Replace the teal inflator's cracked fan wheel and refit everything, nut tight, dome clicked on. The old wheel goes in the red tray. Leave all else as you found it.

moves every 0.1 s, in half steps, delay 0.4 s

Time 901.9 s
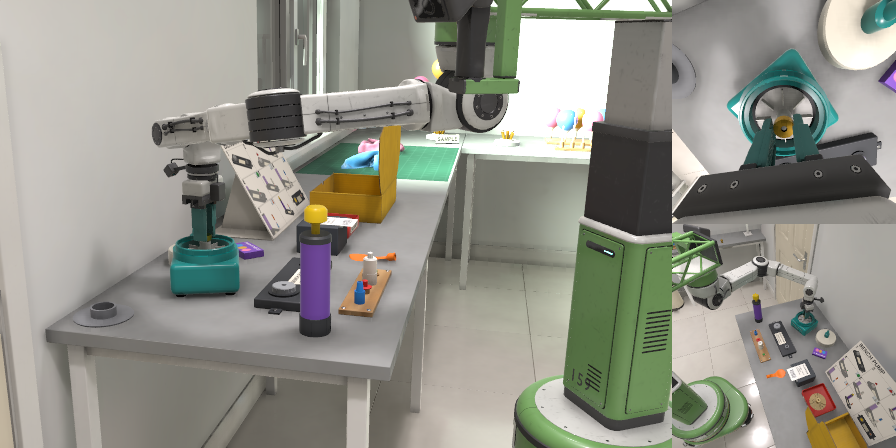C515 R428609614500600500532500595027e473536547

R500500500500498500514
hold
hold
R500500500500500500500
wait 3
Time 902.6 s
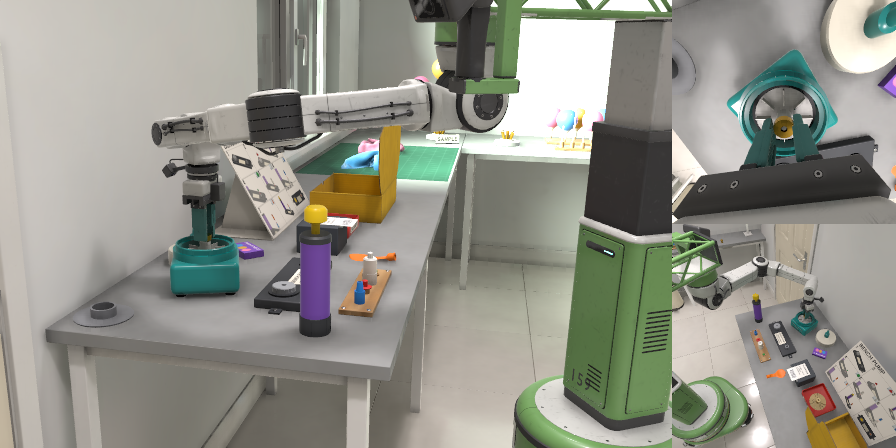C515 R428609614500600500528500596026e473536547

hold
Re500492500
Re496470506
Re495450508
hold
R501496502
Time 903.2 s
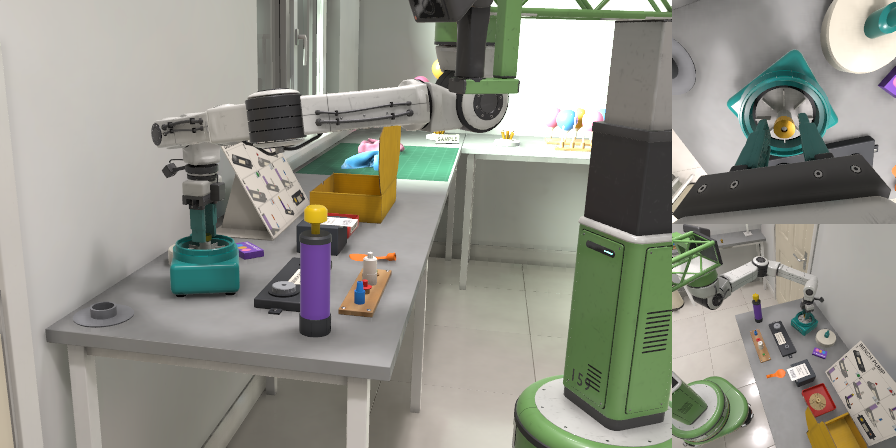C515 R427609614500600500528500596040e473536547

hold
hold
hold
hold
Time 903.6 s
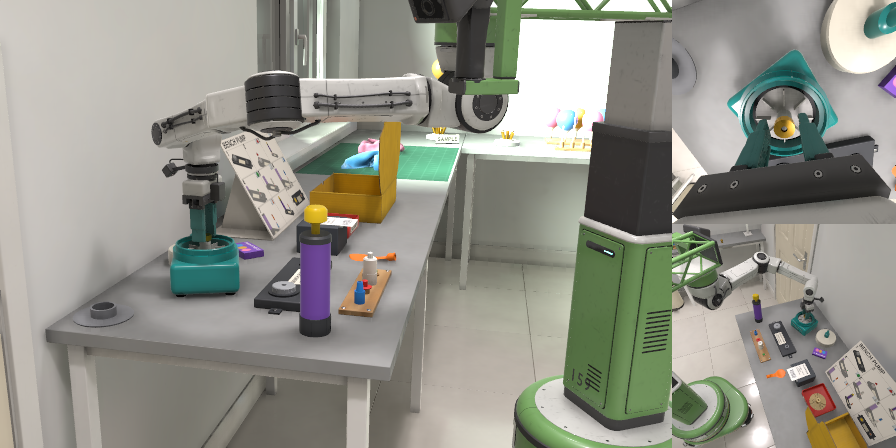C515 R427609614500600500528500596040e472529548

R499480498501500502500
R493462492501498504532
R473462472502494512500
R450474450502492518500e516478462
R435486432502490523500e517484460
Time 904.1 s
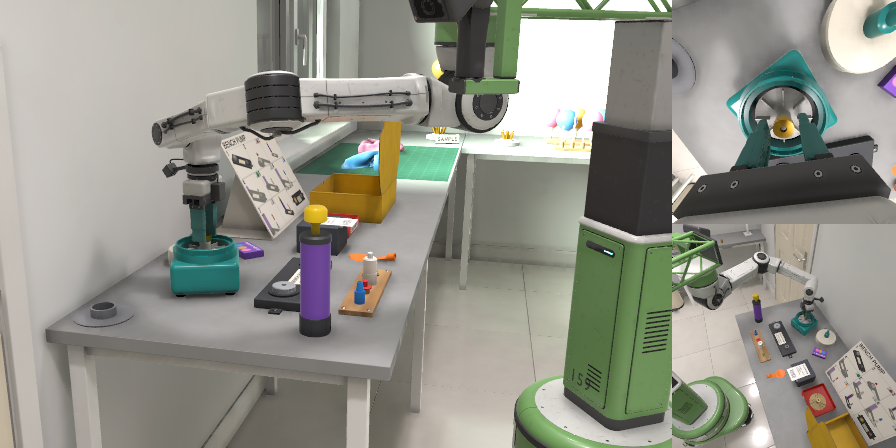C515 R428609615500600500528500596040e472529548

R425494423503490525500e520492456
R421502418503490526500
R419506419504490528500
R421514423504490528500
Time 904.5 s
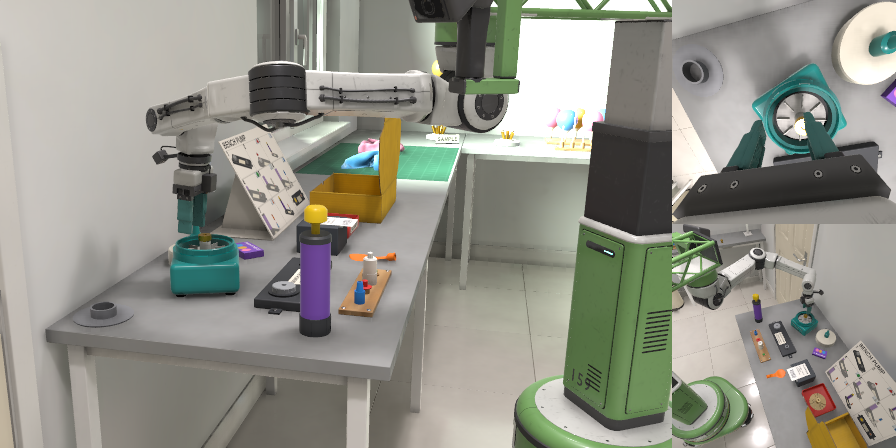C515 R420602607490599501524501597058e474525543

R422522422503488531500e517518470
R426536425503488533500e516526473
R432548431504488535500e515538477
R443566444506486534500e509548488
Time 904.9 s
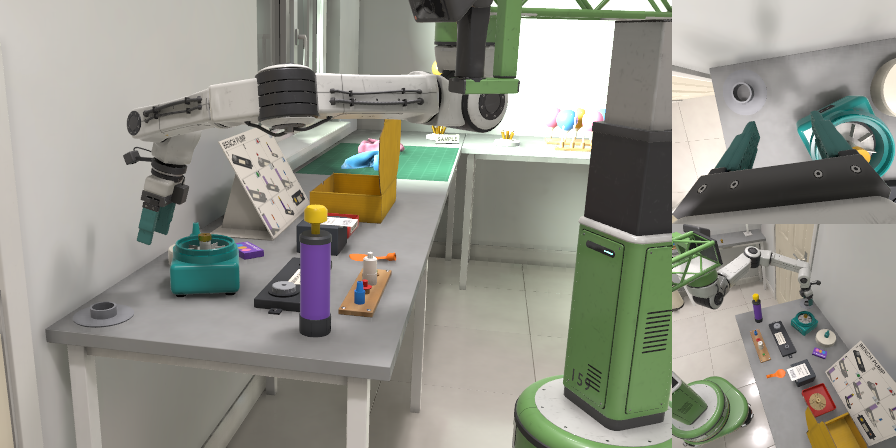C515 R403603590470596502516502599072e478526534

R458576460505488532500e507554495
R475570479503490525500e503550503
R488548491502494516500e500534506
R498526501
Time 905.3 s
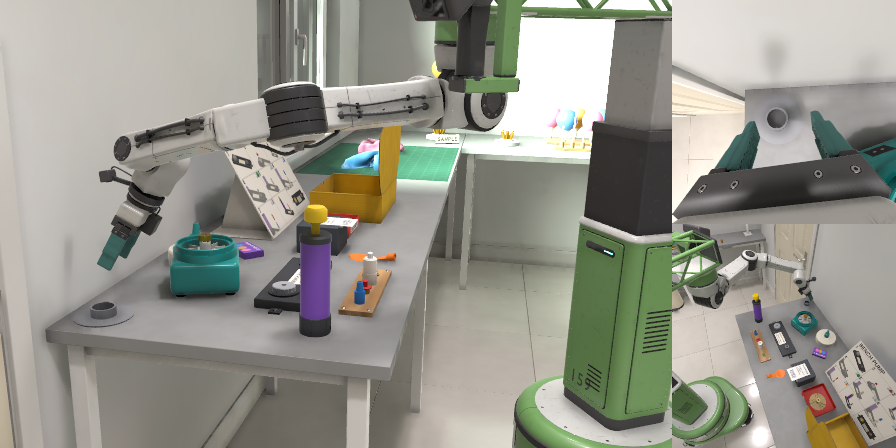C515 R388612574449586501506502600072e481532529

hold
R501500502
hold
hold
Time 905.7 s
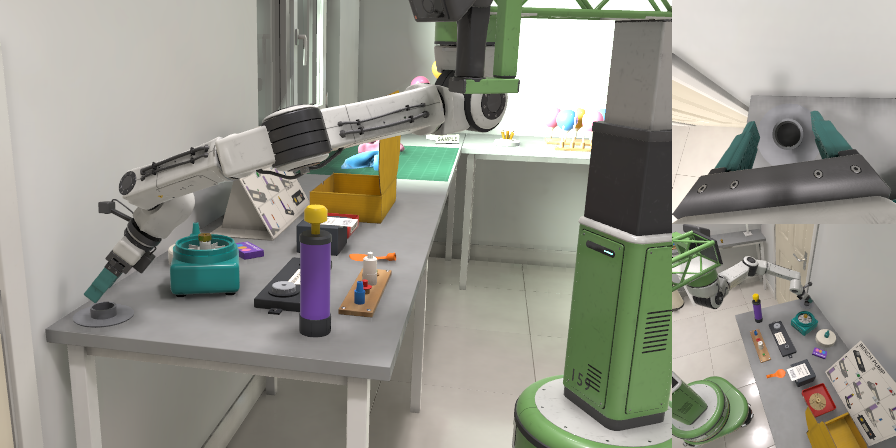C515 R383624570436577500500500600072e482542529

hold
R500518500
R501538502500498500500
R501540502
R500528500
R499514498
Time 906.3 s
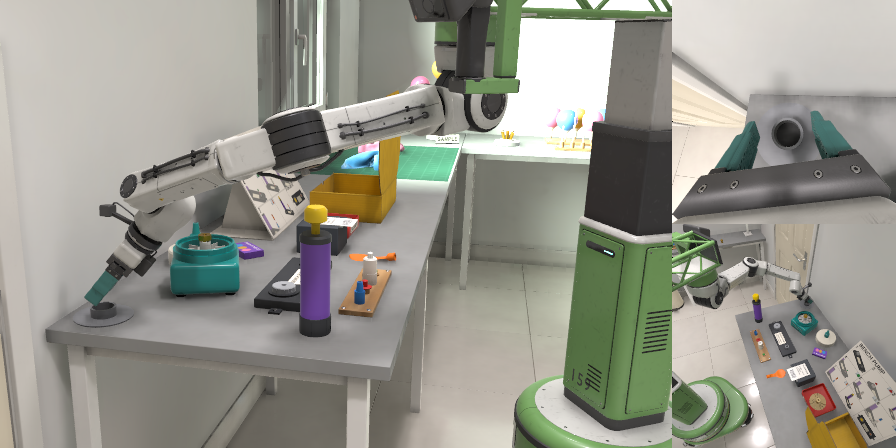C515 R383625570436577500500500600072e482543529

R500506500
hold
R500498500500500500460
R500498500500500500460
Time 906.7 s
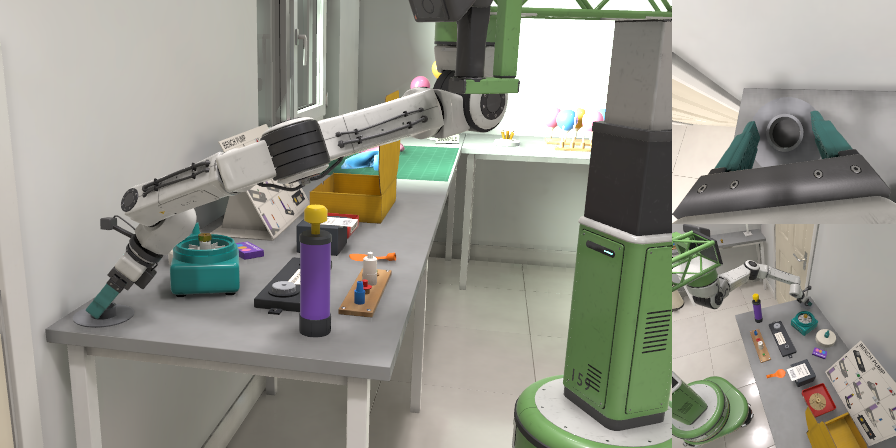C515 R383632570436577499499500600072e482548531

R500498500500500500460
hold
R500500500500500500460
R502500499500500500460
R503500501500500500460
R500500500500500500490
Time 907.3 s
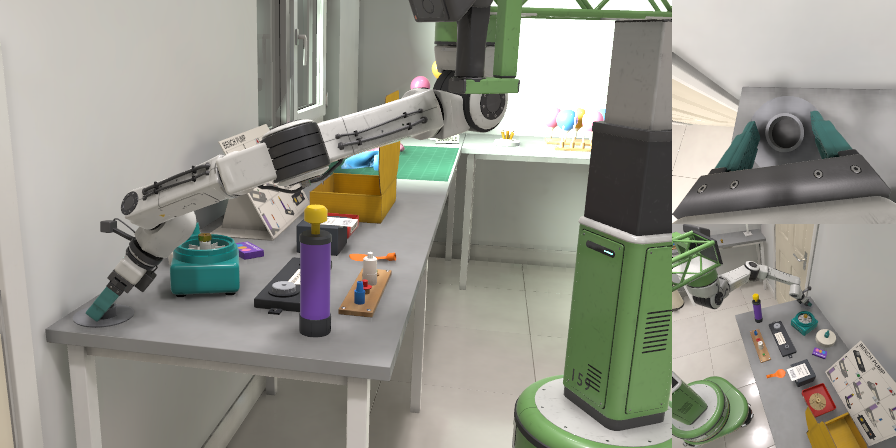C515 R383633570436577499499500600068e482548532

R500500500500500500490
R500500500500500500490
hold
hold
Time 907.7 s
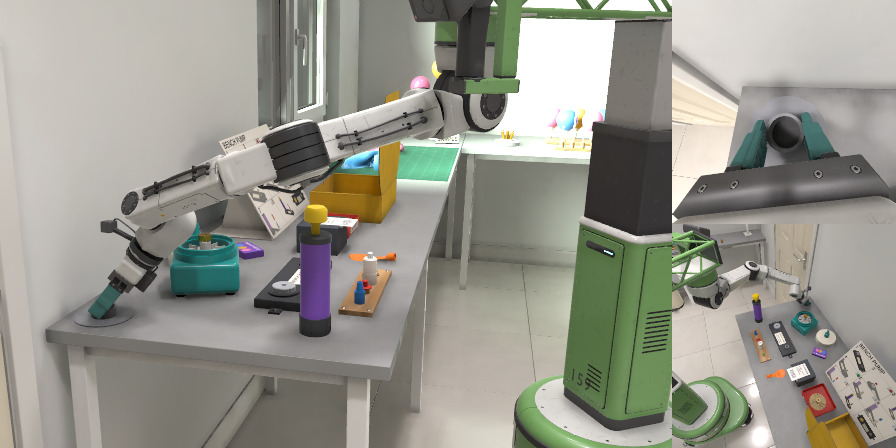C515 R383633570436577499499500600048e482548532

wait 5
R501500502
hold
hold
hold
R500478500500502500500
R501450502
R507422508500506500500
R518408519500510500500e509434471
R529404532500510500500e509426473
R542412544500512500500
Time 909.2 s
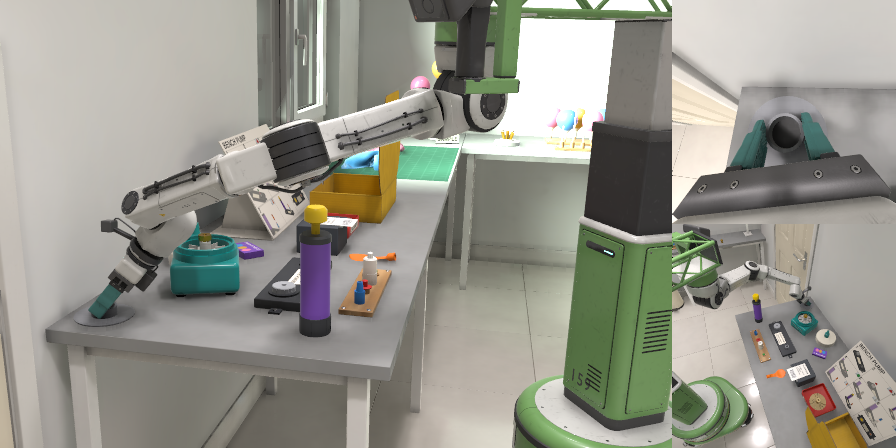C515 R383632570436577500500500600048e482547531

R554428559500512500500
R563442567500512500500
R570458575502512499500
R572470576502510499500
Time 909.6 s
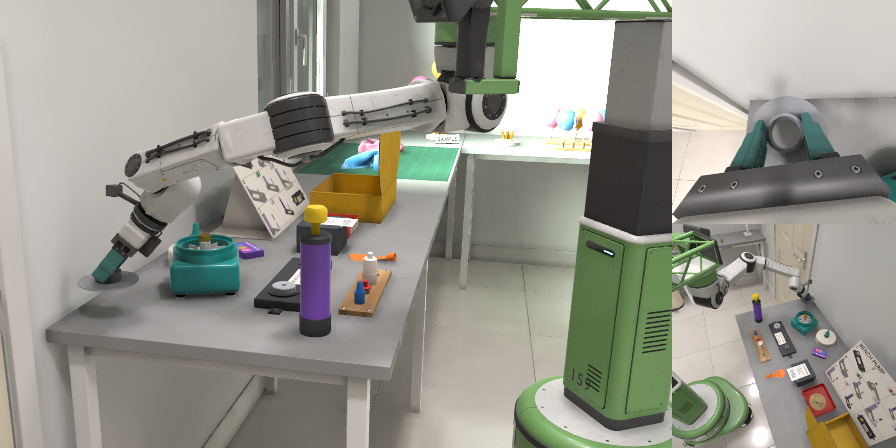C515 R386613574436576503505500600048e484534526

R573482578500510500500
R574490580499510498500e485484523
R576496579499508498500
R573502578500508500500
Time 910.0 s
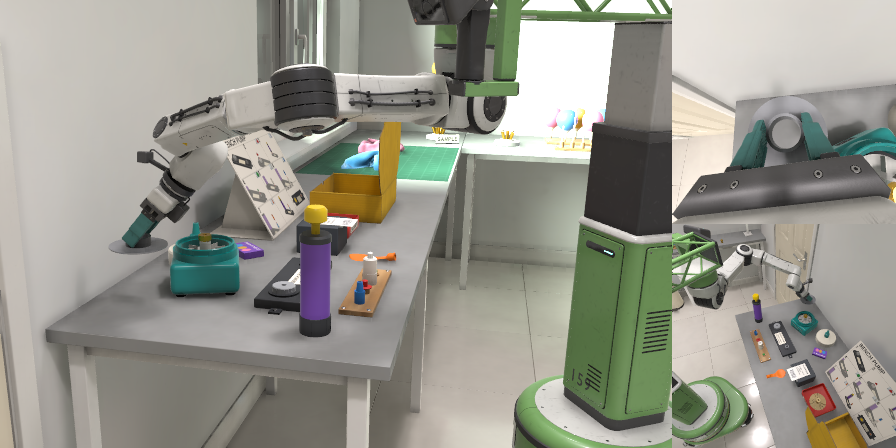C515 R399601588436576509514500599048e486525523

R562516565500508500500
R545524547500508500500
R524534525
R510536509
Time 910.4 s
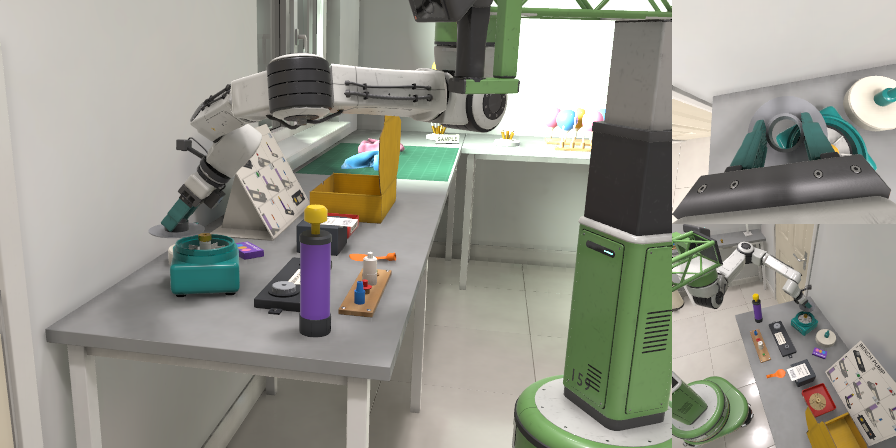C515 R415598605437577514521500598048e483521526

R503524501
R500508500
hold
hold
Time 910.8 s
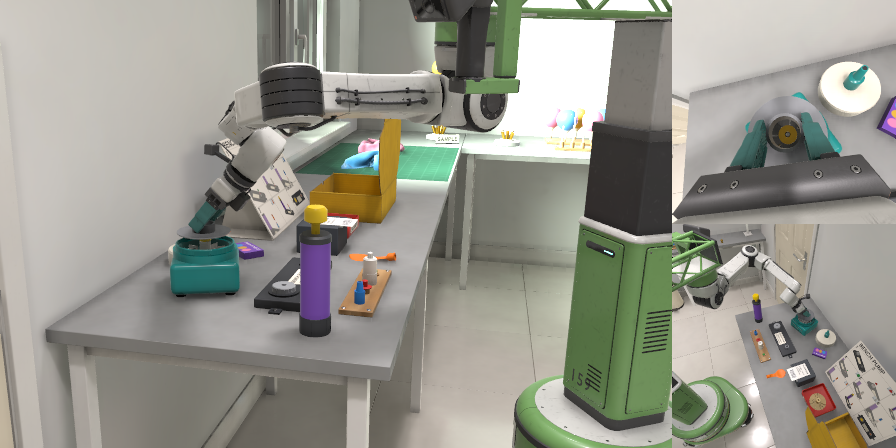C515 R425603615438576517526500597048e480526531

hold
R500506500
R500514500
R500518500
R500514500
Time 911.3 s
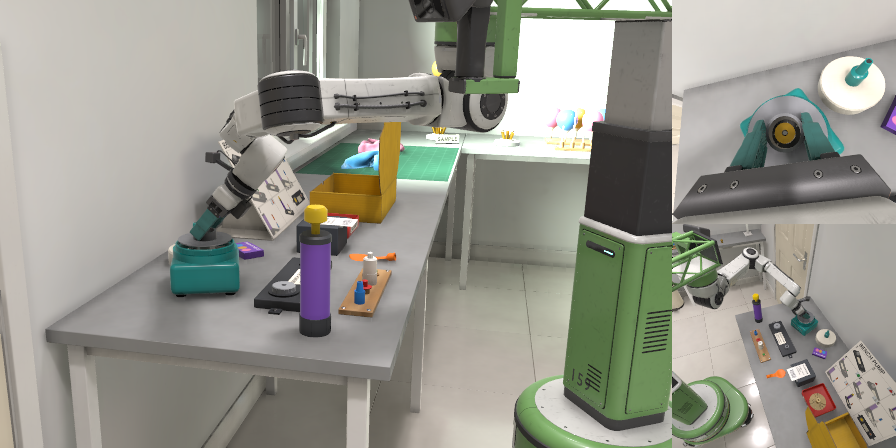C515 R425606615438577517526500597048e480528531

R500508500
hold
hold
R500502500500502500518
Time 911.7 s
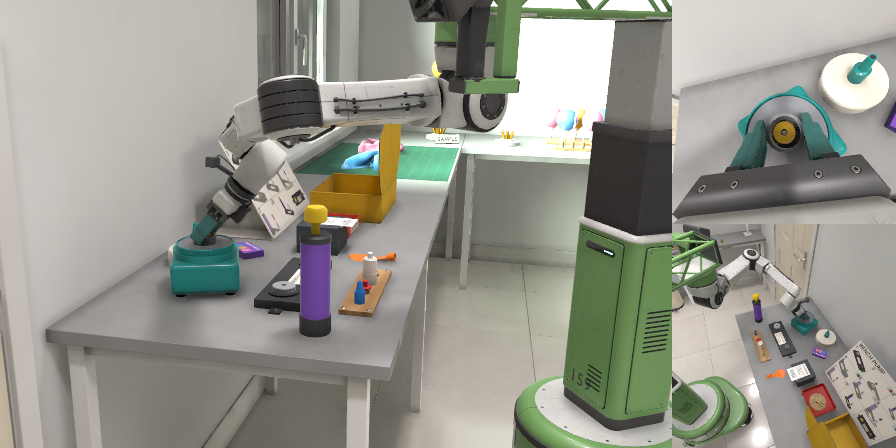C515 R425609615438577517526500597048e480530532

hold
R499502498500500500500
hold
R500500500
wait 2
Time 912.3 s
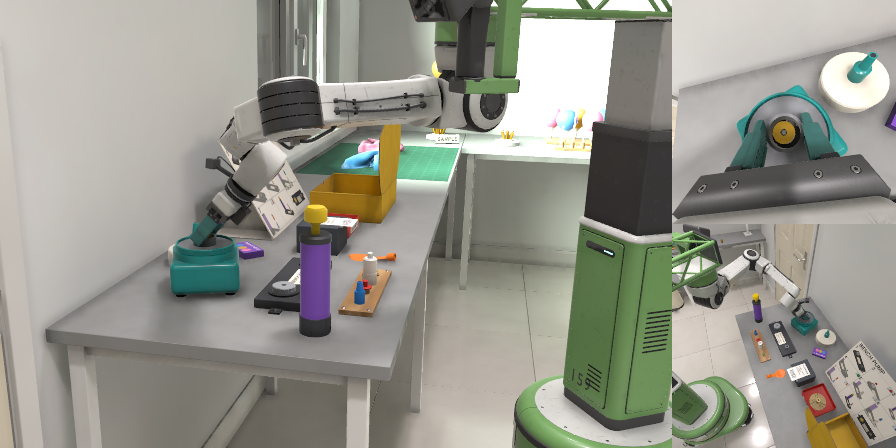C515 R425609615438576517527500596048e480531532

hold
R500480500
R499462503500500500492
R495456515501496502500
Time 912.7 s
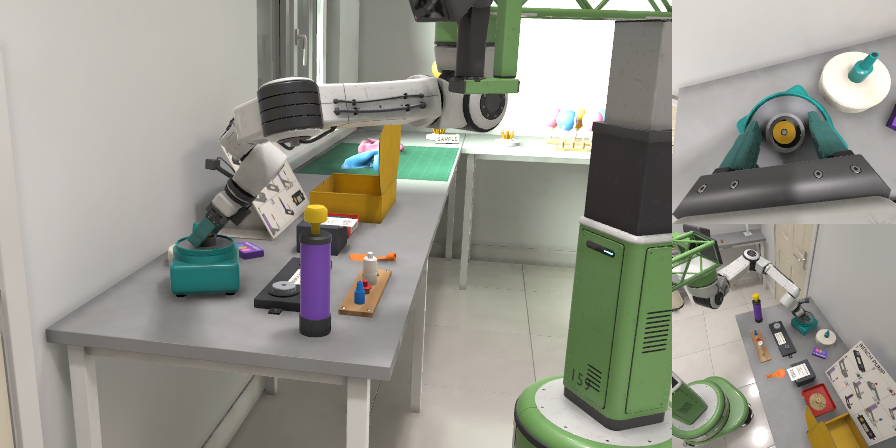C515 R425610615438576517526500596066e480531532

R491462533499492504500
R481476560500490506500
R474488582501490508500
R473496591502488510500
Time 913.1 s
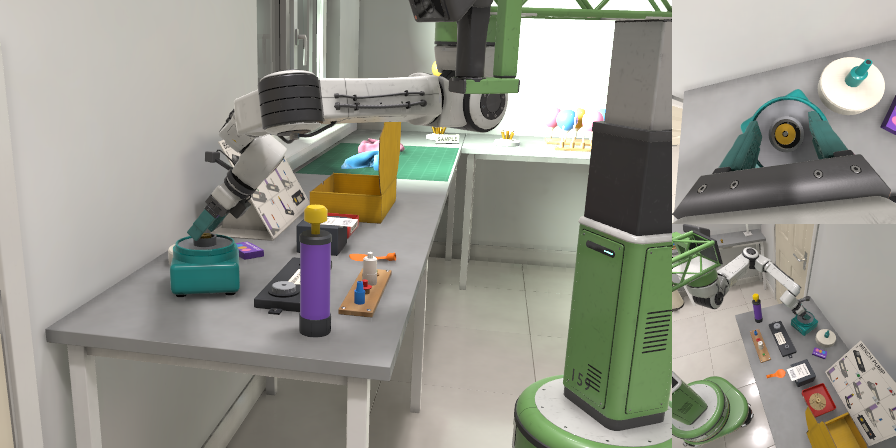C515 R425605616438576517526500597066e480528531

R472498593502488510500e467518602
R472504593502488510500e472518604
R473508591502488510500e480524603
R475518584502488510500e488532600
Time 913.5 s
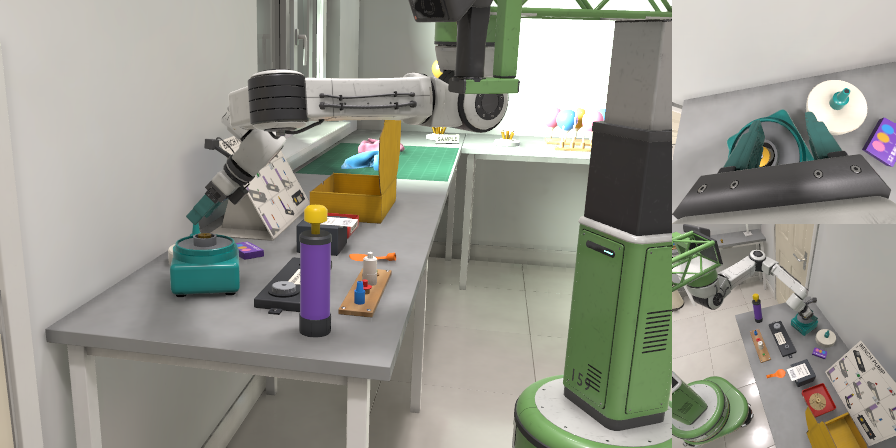C515 R421600630433573513519501598058e474528543

R476526575502488510500e494530594
R485530552501490508500
R493526526500492506500
R497518510
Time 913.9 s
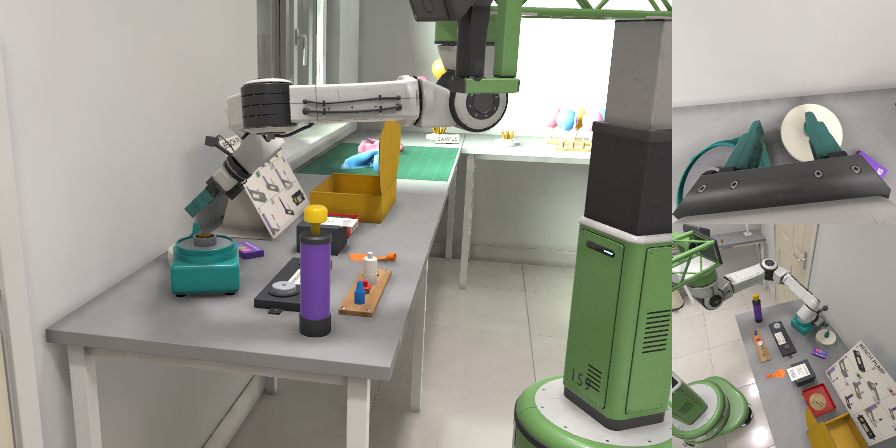C515 R415601647428569508511500599058e468533565

hold
hold
hold
hold
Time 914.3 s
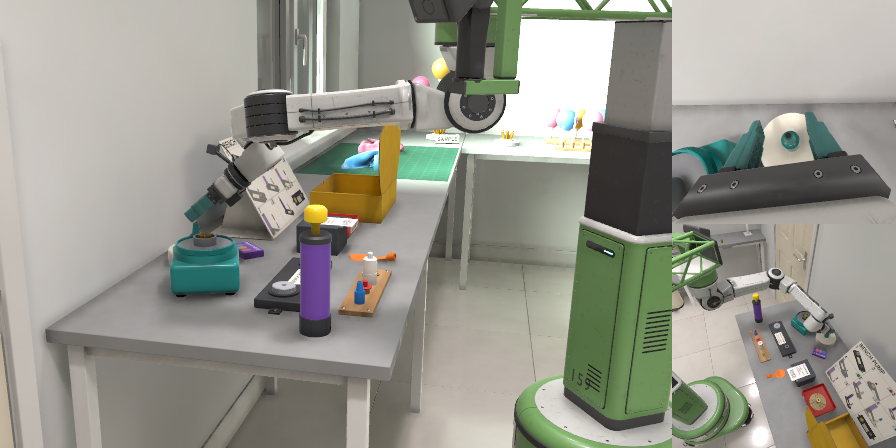C515 R412608659423564502503500600058e468539580

hold
R500522500
R500544500
R502558499
R502558499
R500548500
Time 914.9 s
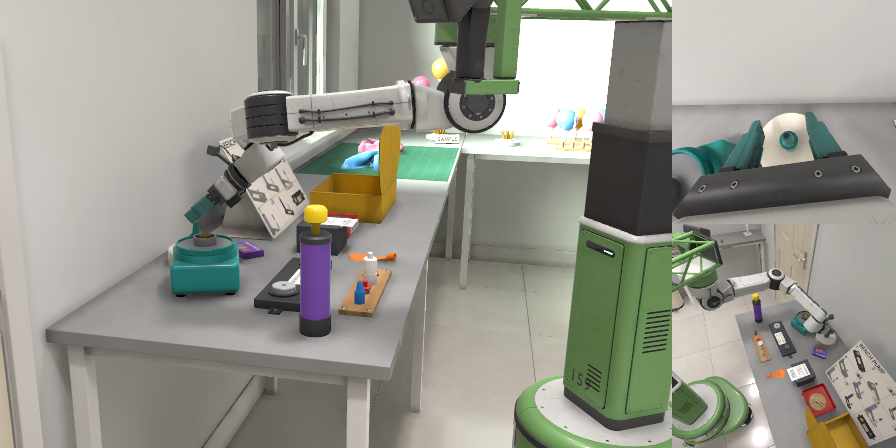C515 R411608659423564502503500600058e468539581

R501532502
R502516499
hold
hold
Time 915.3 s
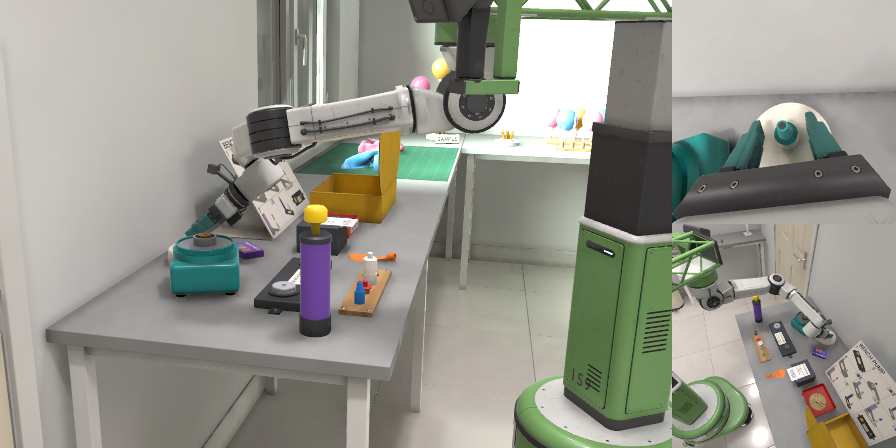C515 R411619659423564502503500600058e469546583

R500498500502500499460
R500498500502500499460
R500500500500500500460
hold
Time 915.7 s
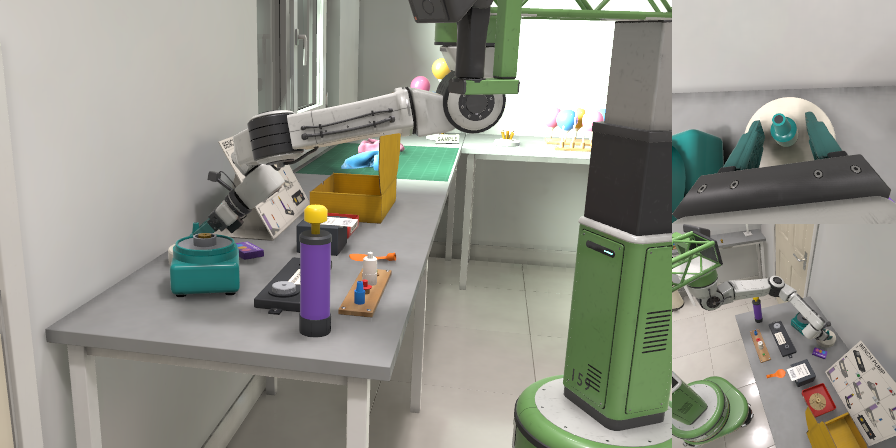C515 R411623659423564502503500600058e469549584

R500498500500500500460
R500498500500500500460
R500498500500500500463
hold
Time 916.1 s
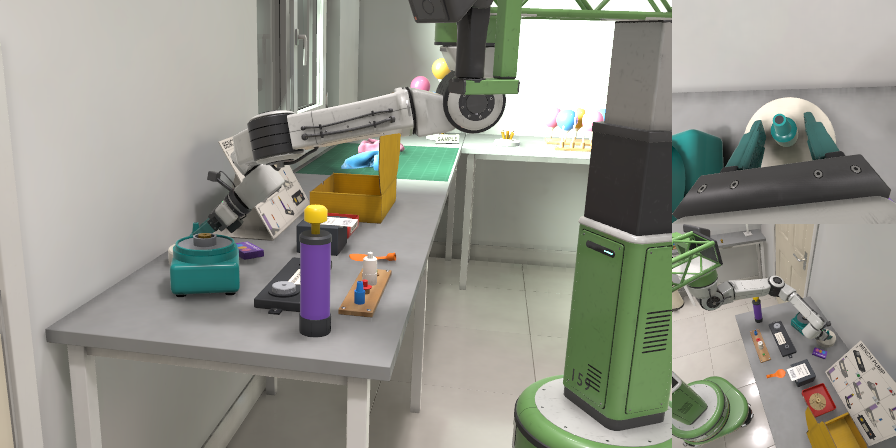C515 R411624659423564502503500600050e469549583

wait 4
R500476500
R500448500
R501418497e491448486
R502400493e491436480
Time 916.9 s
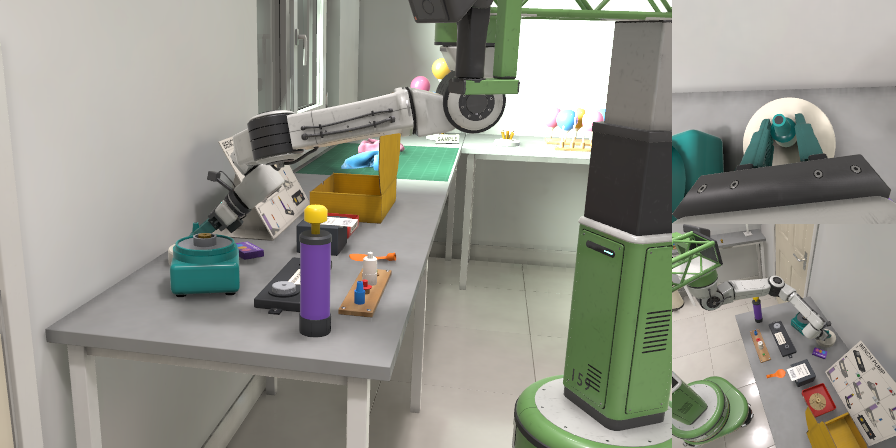C515 R411623659423564502503500600032e469549583

R508396476500504500500e493430458
R513406455500508500500
R520424431500510500500
R526444414500512500500
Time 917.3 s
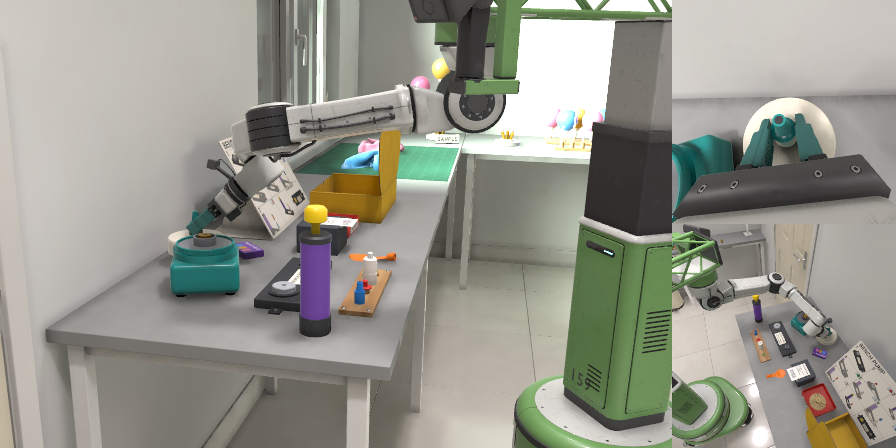C515 R412614659423564502503500600032e468543581

R531462404500514500500
R531478399500514500500
R531490397500514500500
R531500399500514500500
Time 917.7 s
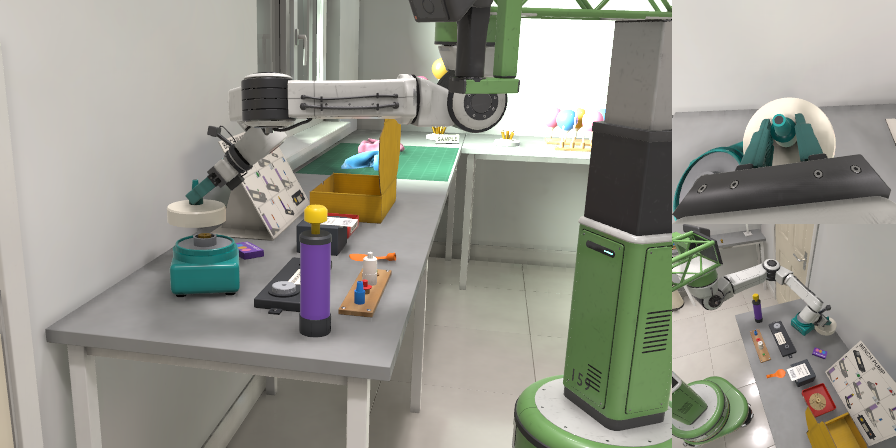C515 R414594650424564506508500600032e468529568

R527516418500514500500e545486413
R519530442500512500500e535500438
R508538469
R502538489
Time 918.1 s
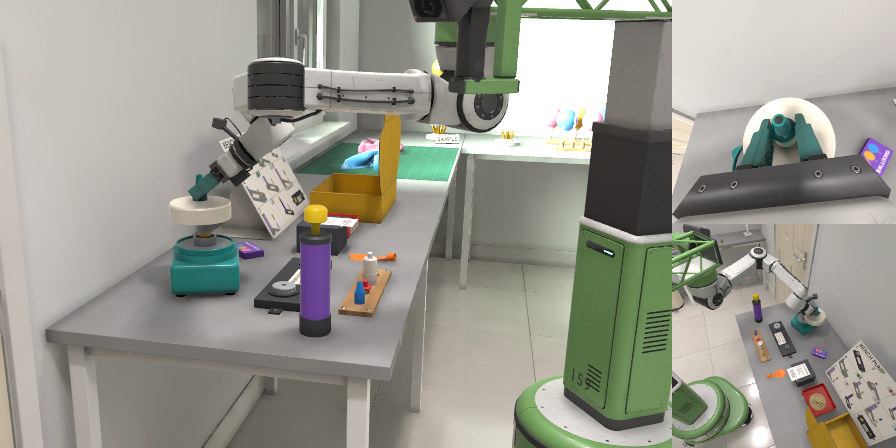C515 R421588629425564514518499598032e475523542

R500524500497500499500
hold
R500500500500500500500
hold
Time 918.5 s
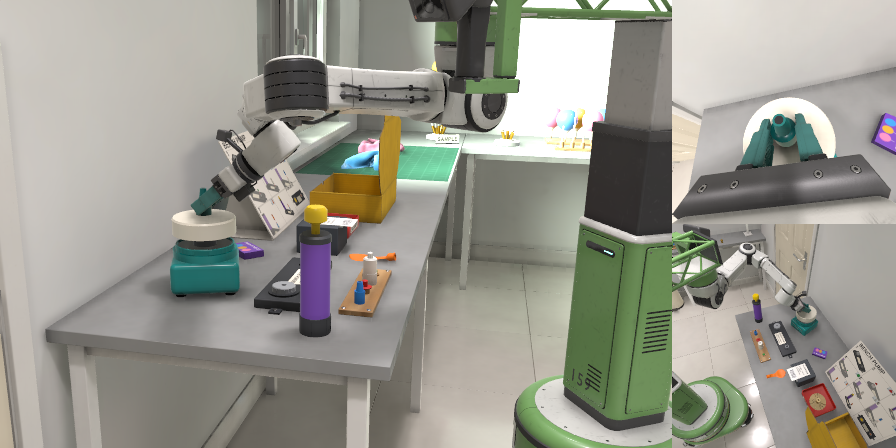C515 R425593615426564521526499597032e482523528

hold
hold
R500506500
R501516502
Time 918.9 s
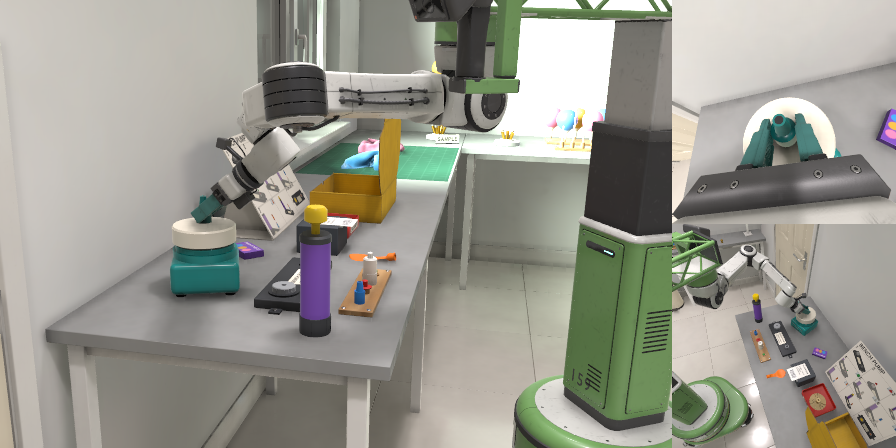C515 R425597615426564520526500597032e482525528

R503520501
R502518499
R500516500
R500518500
R500524500
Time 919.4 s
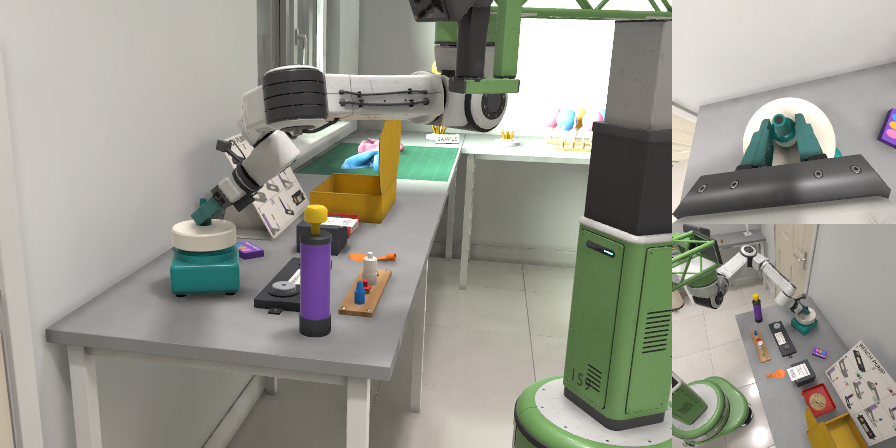C515 R425598615426564520526500597032e482526529

R500530500
R500530500
hold
hold
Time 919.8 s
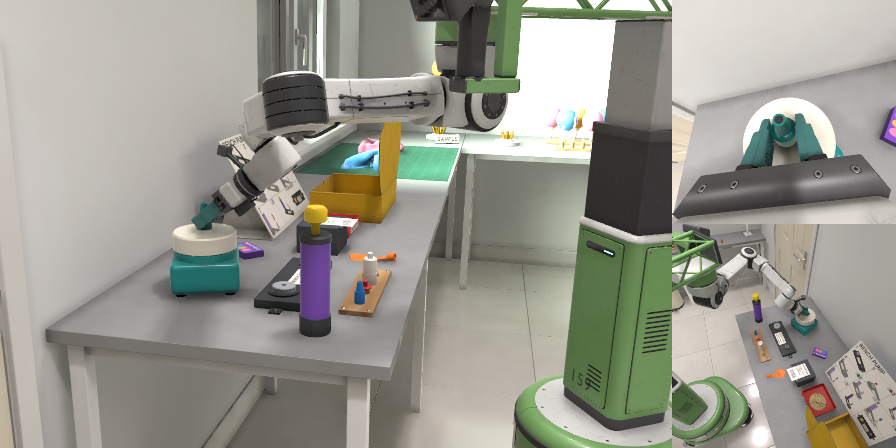C515 R425600615426564520526500596032e482528528

R498522501
R498514501
R498506501
R498498501
R498496501
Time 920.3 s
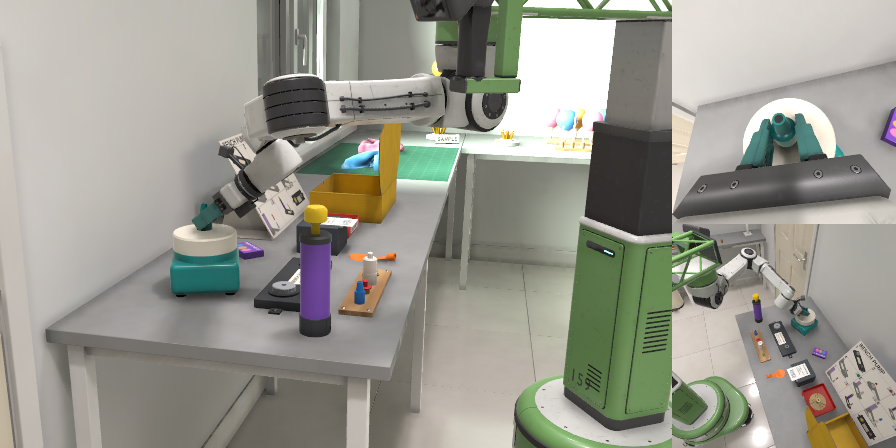C515 R425601615425562521526500597032e482529528

hold
hold
R500498500
hold
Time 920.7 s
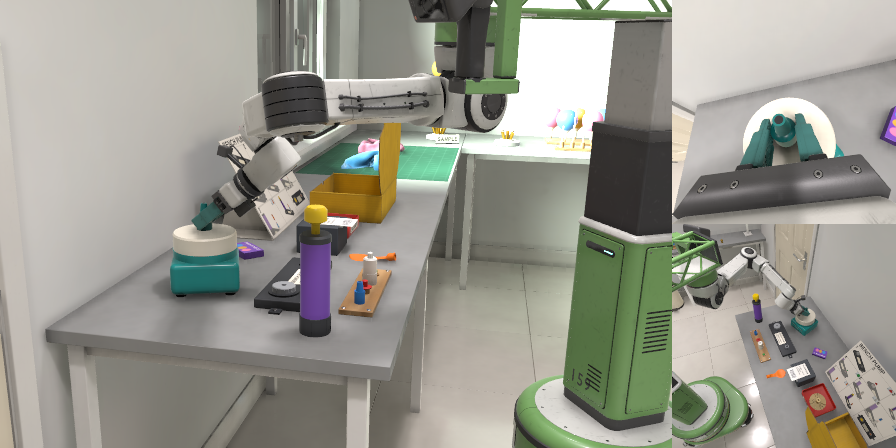C515 R425601615426564520526500597032e482528528

hold
hold
R500500500500500500524
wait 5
R504492499500500500538
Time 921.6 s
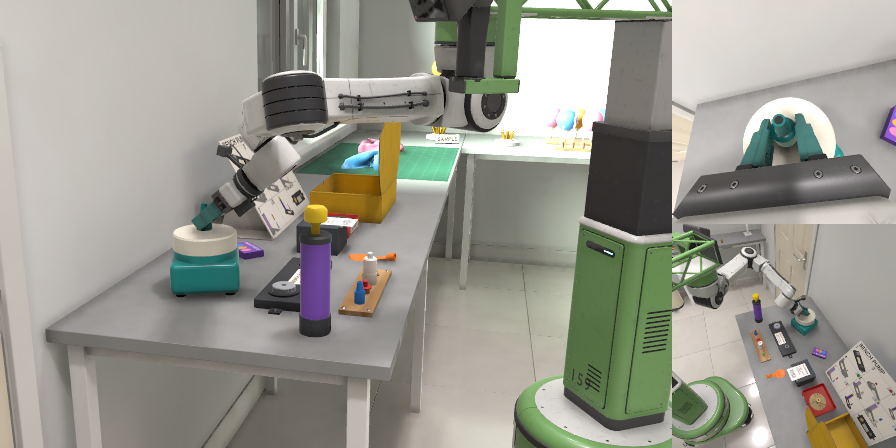C515 R425601615426564520526500597036e482528529

R514472497
R523450494
R531434491
R535424491
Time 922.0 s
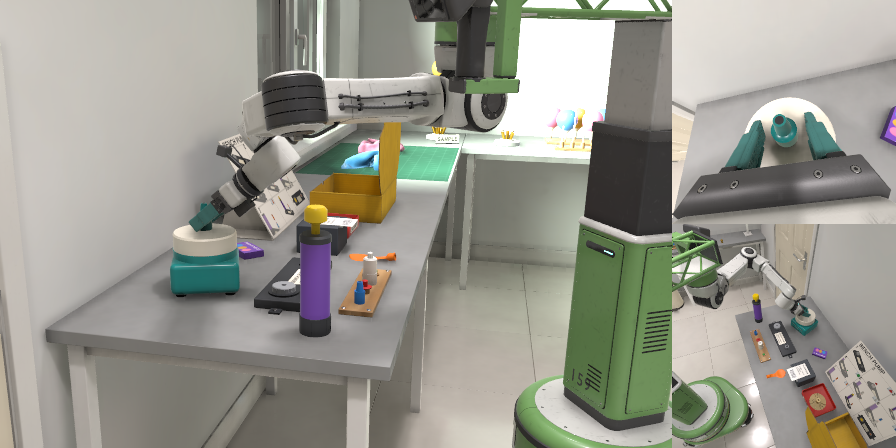C515 R425601615426564520526500597056e482528529

R539422490
R537430491
R527444492
R518462496
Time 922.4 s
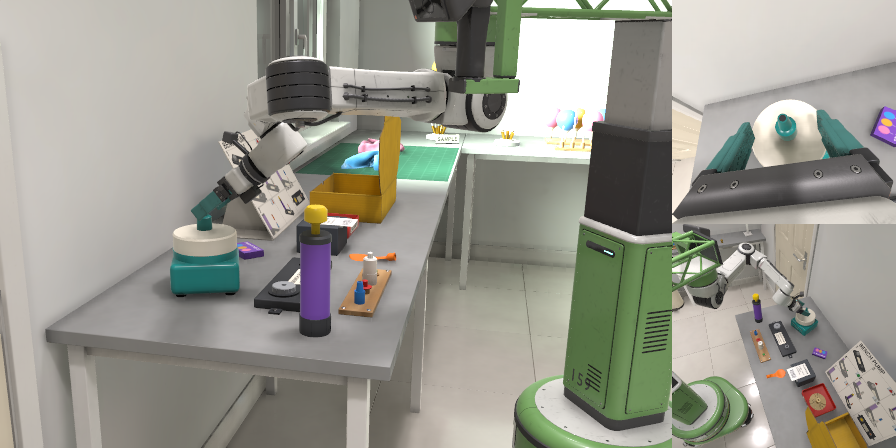C515 R430591614426564520526500597092e484521526

R509482497
R502494499
hold
hold
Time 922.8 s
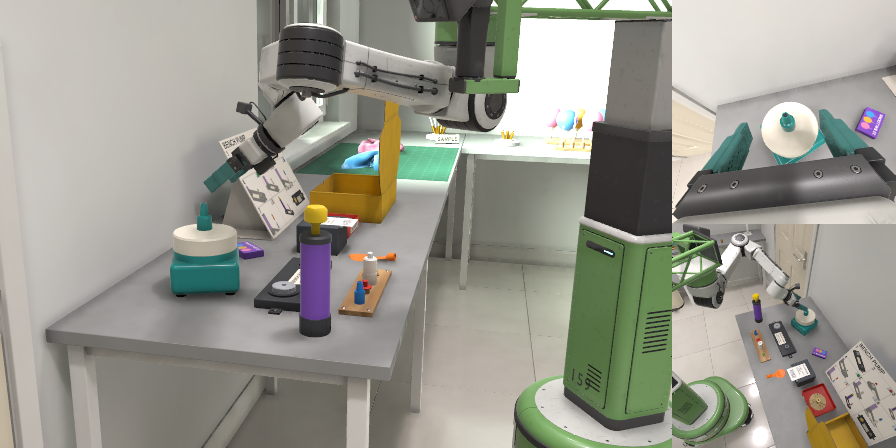C515 R437578612426564520526500597094e488509523

hold
hold
hold
hold
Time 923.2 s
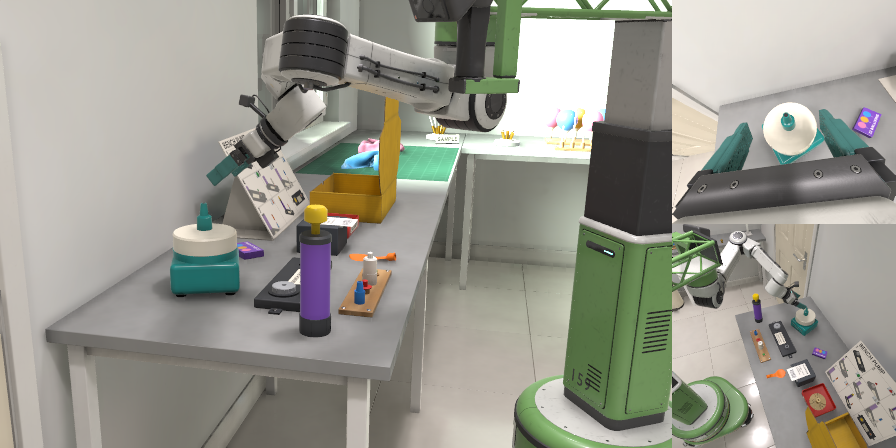C515 R438574612426564520526500597094e489508522

hold
hold
hold
hold
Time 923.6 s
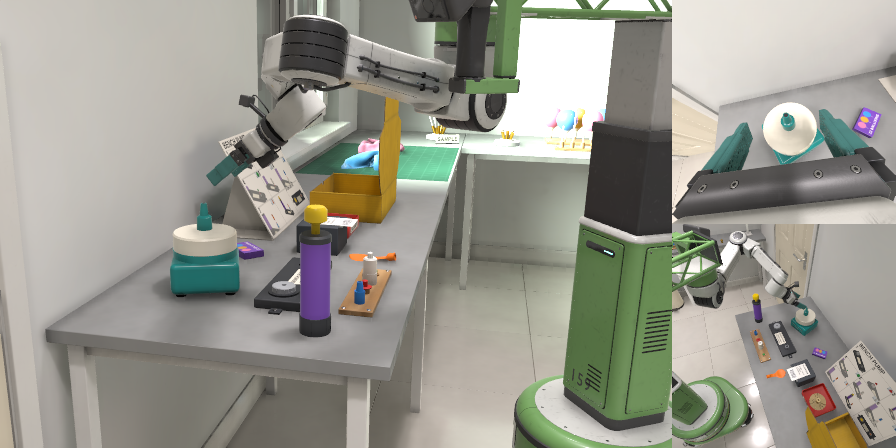C515 R438574612426564520526500597094e489508522

hold
hold
hold
hold
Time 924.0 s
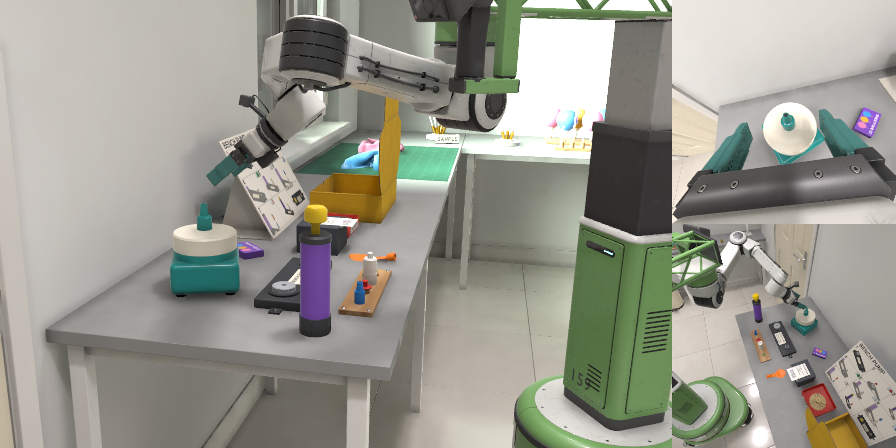C515 R438574612426564520526500597094e489508522

done
